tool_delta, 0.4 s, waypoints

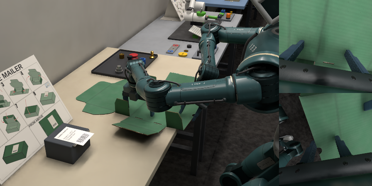R 196 734 1219, -31 94 14, -83 -34 44, 51. L -4 736 1261, 7 99 13, 88 0 -47, 110. Base. Camera 752, 0 46 89, 100 1 0

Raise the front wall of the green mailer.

R500526474500501499499 L498500512500500501499 B500500500
